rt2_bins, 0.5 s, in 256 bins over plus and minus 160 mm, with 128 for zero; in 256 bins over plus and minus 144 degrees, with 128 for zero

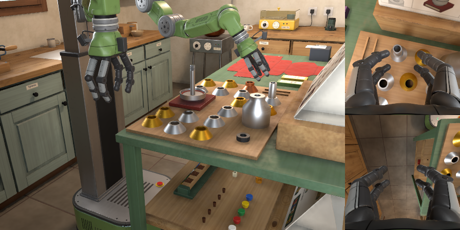R 454 -549 230, 0 0 -100, 0 100 0, 62, tips 18 -39 147, 18 39 147, -18 39 147, -18 -39 147. L 663 101 138, 55 11 -83, 20 -98 0, 58, tips 18 39 147, 18 -36 146, -18 -36 147, -18 36 147. Base. Camera 974 -1160 481, -46 80 -38, 87 49 -3

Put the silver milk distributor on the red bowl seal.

0 128 128 128 128 128 128 128 128 128 128 128 128 128 128 128 128 128 128 128 162 144 118 128 127 134 170 128 124 128 128 133 127 128 133 127 128 123 127 128 128 128
